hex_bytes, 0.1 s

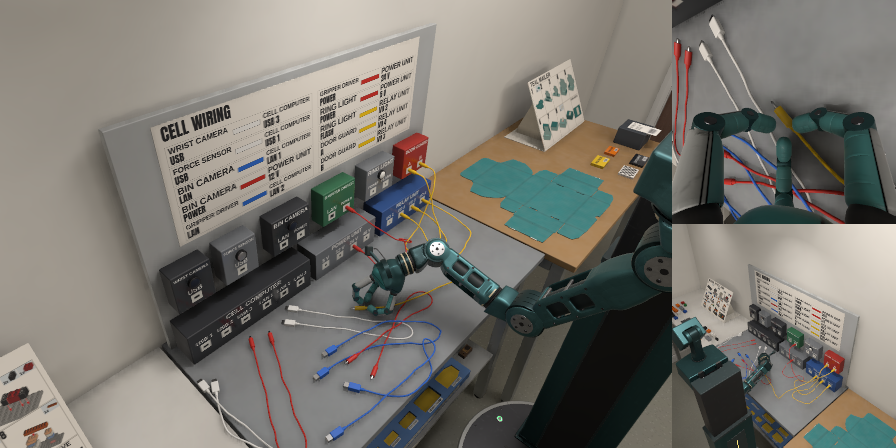R 86 957 886, -54 83 -13, 81 56 19, 22, tips 0 -19 137, 17 10 137, -17 10 137. Base. Camera 976, 1 61 79, 100 -1 0

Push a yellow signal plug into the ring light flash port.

7FE813834800800800D9F800800800800800800800800800800800800
